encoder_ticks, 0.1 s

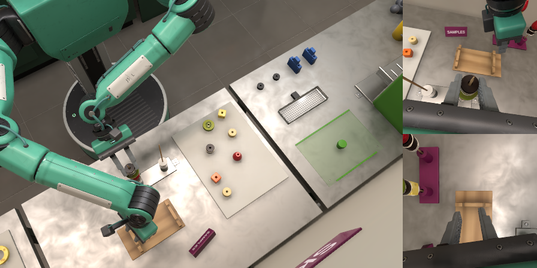R joints 106 21 -124 63 -80 84 123, 755 -267 912, 2 -34 -94, -100 -8 1, 30. L joints 111 -5 -108 93 63 -73 -79, 610 -167 982, 71 -7 -71, -10 -99 -1, 28. Torso joints 555. Base. Camera 956 -197 1936, -29 26 -92, 63 78 2
3256,2284,636,2764,1135,3000,3442,30,3311,1996,814,3109,2766,1220,1147,28,555,0,0,2048

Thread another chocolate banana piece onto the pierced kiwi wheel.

3255,2285,636,2764,1135,3000,3442,30,3306,1993,811,3109,2761,1221,1152,27,555,0,0,2048
